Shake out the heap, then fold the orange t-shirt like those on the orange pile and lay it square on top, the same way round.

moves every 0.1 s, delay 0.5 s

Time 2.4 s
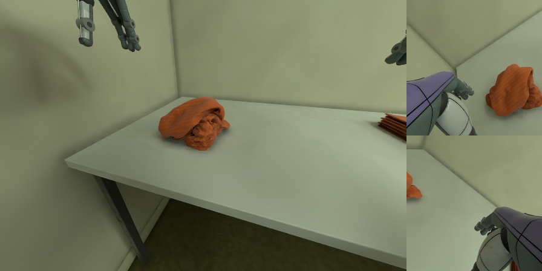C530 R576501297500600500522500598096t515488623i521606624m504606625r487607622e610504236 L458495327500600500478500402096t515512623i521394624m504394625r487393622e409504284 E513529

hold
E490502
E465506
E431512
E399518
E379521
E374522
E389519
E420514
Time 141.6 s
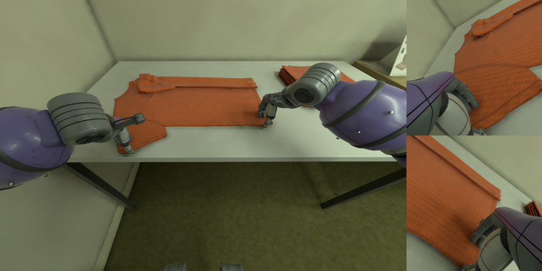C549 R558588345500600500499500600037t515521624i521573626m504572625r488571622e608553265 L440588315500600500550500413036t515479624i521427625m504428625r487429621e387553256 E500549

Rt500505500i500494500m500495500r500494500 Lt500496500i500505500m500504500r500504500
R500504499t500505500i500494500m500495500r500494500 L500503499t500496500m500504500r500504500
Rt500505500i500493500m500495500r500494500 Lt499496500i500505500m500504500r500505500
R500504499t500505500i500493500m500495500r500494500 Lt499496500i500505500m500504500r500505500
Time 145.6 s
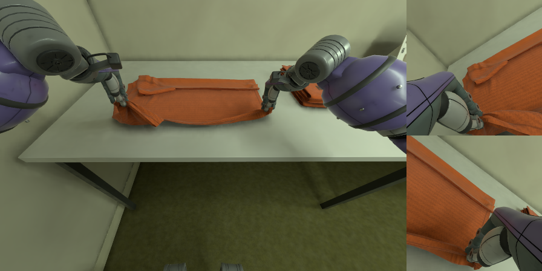C549 R558577351500600498500502600000t515542625i522550625m507551626r487547621e604549271 L440559338497599512519512403000t516462626i521448626m506449625r487453622e391543266 E500549

R500500510498500500500 L499502530501509500500
R500502510498500499500 L500507529501509500500
R499503510497500500500 L500510530501509500500
R500504510497500500500 L500511530501509500500e512499511
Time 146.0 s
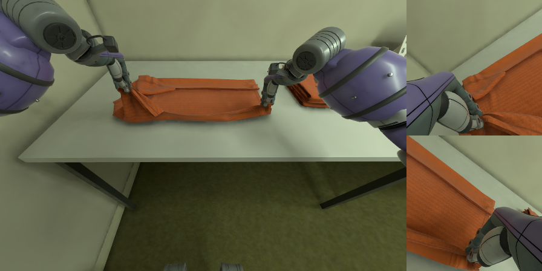C549 R558576355500600495500505600000t515543625i522550626m507551626r487547621e601548275 L440555350499599512505512401000t516462626i521448626m506449625r487453622e395542271 E500549

R500504510497500500500 L500511530501509500500
R500504510497500500500 L499510530501509500500
R500504510497500500500 L499512529500509500500
R500504509498501500500 L500515526500507500500
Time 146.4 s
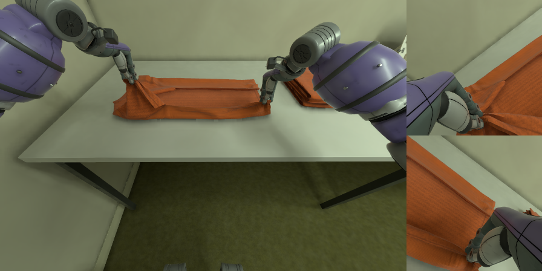C549 R558576359500600492500508600000t515543625i522550626m507551626r487547621e597547279 L440556363501599513492513401000t516462626i521448626m506449625r487453622e400543276 E500549

R500505508498500500500 L500518523501506500500
R500506507497500499500 L500521522501506500500
R500507507497500499500 L500524521501506500500
R500507506497500500500 L500524520500505500500
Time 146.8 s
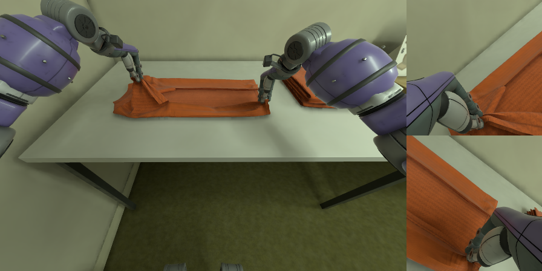C549 R558578363500599487500513599000t515543625i522550626m507552626r487547621e593546282 L440561375502599513479513403000t516462626i521448626m506449625r487453622e407542282 E500549

R500506505497500500500 L500523518500505500500
R500505504 L500518514501504500500
R500504503499500500500 L499514510
R500502502499500500500 L499506506500501500500
